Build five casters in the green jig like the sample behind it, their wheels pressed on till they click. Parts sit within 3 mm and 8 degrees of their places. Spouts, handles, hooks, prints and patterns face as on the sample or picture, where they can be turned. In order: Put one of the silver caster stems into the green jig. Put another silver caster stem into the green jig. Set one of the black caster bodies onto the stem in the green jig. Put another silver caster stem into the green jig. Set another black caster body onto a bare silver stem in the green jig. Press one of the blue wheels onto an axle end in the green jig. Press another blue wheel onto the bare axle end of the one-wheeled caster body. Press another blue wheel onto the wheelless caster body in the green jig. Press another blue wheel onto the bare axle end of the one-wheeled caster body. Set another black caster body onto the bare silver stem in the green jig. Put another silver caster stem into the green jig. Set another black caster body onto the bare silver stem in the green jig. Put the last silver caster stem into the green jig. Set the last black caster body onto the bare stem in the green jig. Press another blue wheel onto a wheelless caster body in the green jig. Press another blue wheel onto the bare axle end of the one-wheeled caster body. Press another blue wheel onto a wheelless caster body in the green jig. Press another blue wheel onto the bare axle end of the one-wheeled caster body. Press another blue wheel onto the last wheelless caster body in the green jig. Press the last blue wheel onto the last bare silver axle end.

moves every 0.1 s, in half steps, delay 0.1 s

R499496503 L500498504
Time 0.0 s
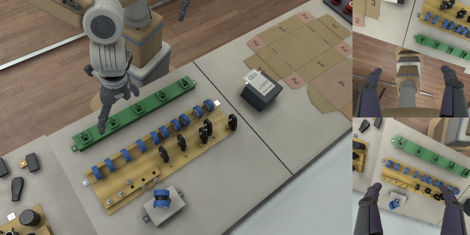C563 R477667336500600500557500582126t500426646i500574647e431571353 L530652430500600500443500418126t500575646i500426647e557575476

B501497495
B504490482
B508481465
B512473450
L495498496 B514467440
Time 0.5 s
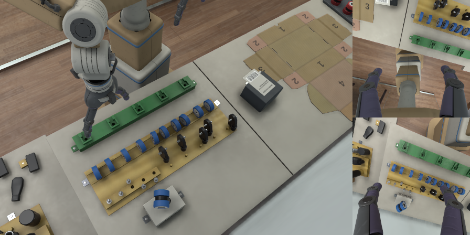C563 R463667330500600500564500577126t500426646i500574647e418572351 L524652419500600500436500423126t500575646i500426647e554575461

B515463433
B515462431
B514465435
B512471447
B509479462
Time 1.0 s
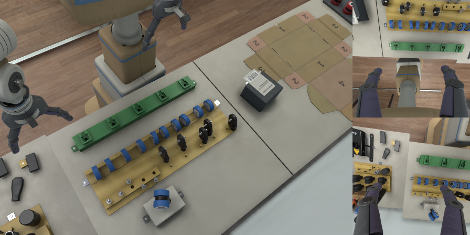C563 R426667318501600500579499561126t500426646i500574647e390572349 L505652392500600500421501439126t500575646i500426647e545575431

R505494509 B505488479
hold
hold
hold
hold
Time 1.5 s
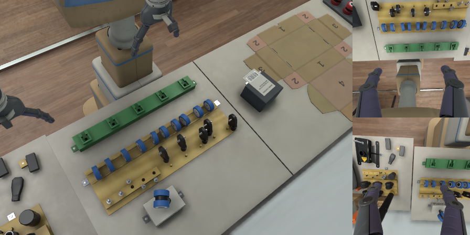C563 R417666318500600500582500557126t500426646i500574647e380571349 L500652387500600500418500443126t500575646i500426647e541575420

hold
L499498503
R498494504499500498500
R494494501497498495500
R486494496498496492500e478506510
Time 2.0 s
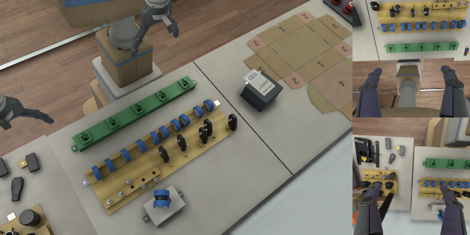C563 R417667317501600500582499557126t500426646i500574647e379572349 L500652386500600500418500443126t500575646i500426647e541575420

R480496493497494488500e472506516
R477498492497494483500e461512520
R480500493495492480500e453522523
R485504495493488476500e450532525
R492512498491484473500e451544524
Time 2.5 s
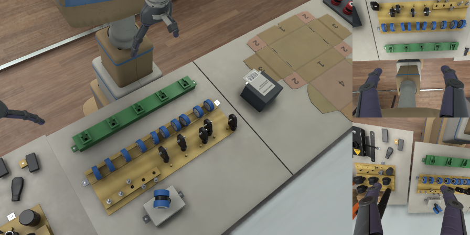C563 R412667314518598497576488563126t500426646i500574647e366577356 L500652386500600500418500443126t500575646i500426647e541575420

R504518500491480468500e453550523
R519524501489474465500e457564518
R537526504486470464500e464570514
R555526507483466463500e473580506
R577526509479460464500e488586495
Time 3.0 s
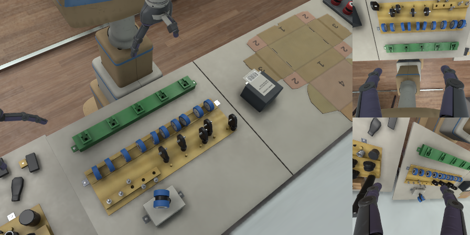C563 R418673313546589495556475579126t500426646i500574647e357589361 L500652386500600500418500443126t500575646i500426647e541575420

R593520509476458463500e503580485
R606514512474454464500
R612502514469454467500
R616498516469454470500e534556467
R611488519468456472500e541540463
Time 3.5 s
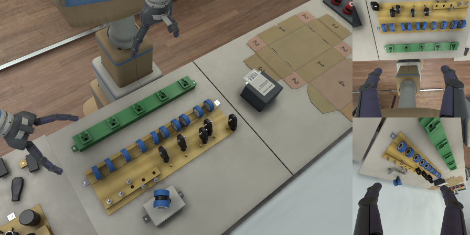C563 R447677316573568503509487599126t500426646i500574647e360612355 L500652386500600500418500443126t500575646i500426647e541575420

R612478521464454474500e548530459
R601478522465458479500e546520464
R585478520467462482500e545512467
R571478519470468485500e540504472
R557478518475474489500e536502474
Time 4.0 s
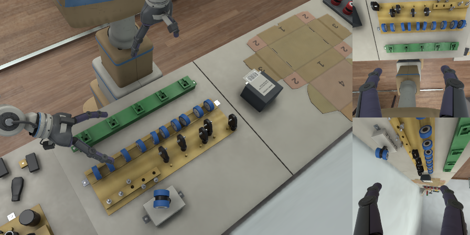C563 R470673320582557512475516595126t500426646i500574647e369616347 L500652386500600500418500443126t500575646i500426647e541575420

R544482516482480492500e530502480
R529488511487486494500e523496484
R516492507491492496500e512498493
R505494504
R500496504
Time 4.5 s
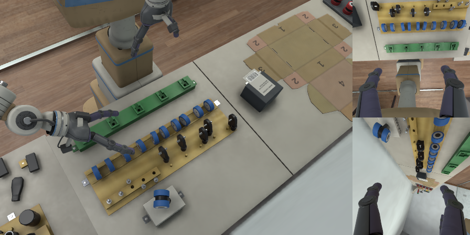C563 R479670323583554516463530588126t500426646i500574647e375616343 L500652386500600500418500443126t500575646i500426647e541575420

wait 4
R500496504
R500494507
hold
hold
hold
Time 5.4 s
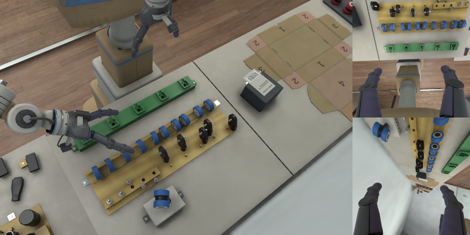C563 R479669323583554516463530588126t500426646i500574647e375616343 L500652386500600500418500443126t500575646i500426647e541575420

R503502501501502502500t500512500i500488500 L510504501498496501500t500488500i500512500
R504506500501504502500 L520514498498490504500e521504504
R509512499502508503500t500511500i500489500 L535524496497482506500t500489500i500511500e537504508
R512518497505510504500t500507499i500490499 L546532492493478508500t500493499i500510499e549504513
R516526495506514506500t500506500i500489500 L556540489492472509500t500494500i500511500e560508516
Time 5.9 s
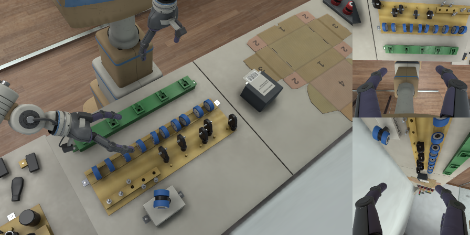C563 R480672322582555514466528590107t500438646i500561647e376617343 L505656385497600498423497436107t500562646i500438647e545576420

R518534492505518509500t500506500i500489500 L563546489493468511500t500494500i500511500e566520517
R522540490506520510500t500506500i500488500 L566550487491468512500t500494500i500512500e570534517
R521542488508520509500t500507500i500489500 L566550487491468512500t500493500i500512500
R524540489508522509500t500507500i500489500 L566548487491466512500t500493500i500512500
R522540490506522510500t500508500i500488500 L564548486491466512500t500492500i500505500
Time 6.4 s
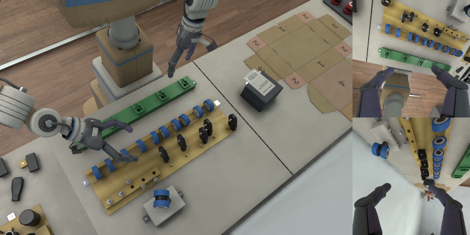C563 R486684318579561504481519596077t500449646i500543647e383622341 L523671380488599488448483416077t500551646i500457647e566585426

R524542489506522510500t500508500i500488500 L566550487491466512500t500492500i500505500
R524542489508522509500t500508500i500488500 L566550487491466512500t500492500
R524540489508522509500t500508500i500488500 L566550487490468510500t500497500i500501500
R521542488507522512500t500509500i500489500 L565550485490468510500t500494499i500514498
R521542488507522512500t500512500i500494500 L564550486491466512500t500496500i500501500
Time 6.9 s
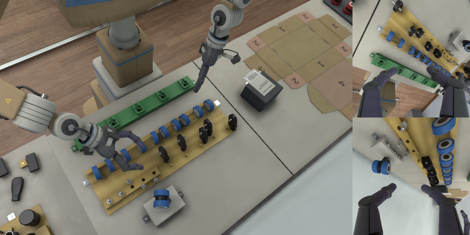C563 R491694315573568494497511599051t500460646i500528647e390627339 L538683375483596477475473407064t500542646i500461647e578595433

R524542489506522510500t500512500i500496500 L565550485491466512500t500490499i500513498
R524542489506522510500t500512500 L565550488491466512500t500499501i500494501
R524542489508520509500t500507498i500488496 L565548488491466512500t500501500
R524542489508520509500t500504500i500499500 L564548486490466510500i500492501
R524540489506522510500t500502500i500501500 L564548486490468510500
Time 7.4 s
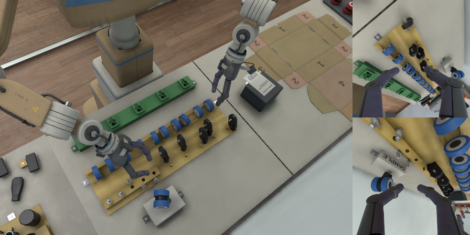C563 R497707311565575487515504599026t500476645i500518645e401633338 L555697370481592465508466406057t500538646i500464647e586608441

R521540488506522510500 L565550485491466512500
R519536489506520510500 L564548486491468512500
R516530491505516509500 L557544488492470509500
R513520495503512505500 L548538491492474507500
R510514497502508503500 L535528493494480506500
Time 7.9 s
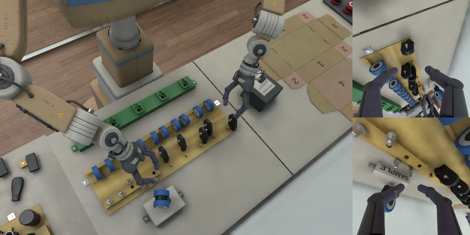C563 R502717307556581481531501595028t500477646i500522646e414637340 L572710366484587454537462415060t500539646i500462647e588620447

R506508499502506503500 L523518496496486505500
R502502499 L511506498
hold
hold
hold
hold
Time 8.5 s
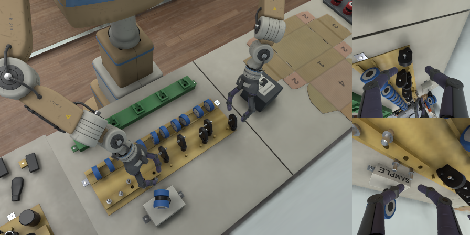C563 R503719306554582480535500594028t500477646i500522646e418639340 L576714365485586450545461420060t500539646i500462647e588625448

hold
R497498502 L497494502
hold
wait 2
R500506500t500505500i500496500
R500516500
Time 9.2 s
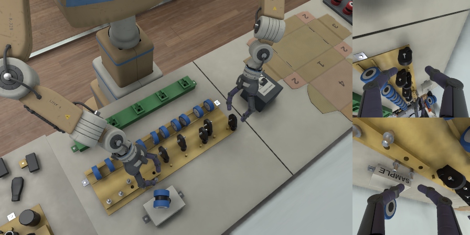C563 R503720306554582480535500594028t500477646i500522646e418639340 L576713365485586450545461420060t500539646i500462647e588625448

R498522501t500505500i500495500
R498522501t500505500i500495500
R499518503t500505500i500495500
R499510503t500505500i500495500
R499502503t500505500i500495500
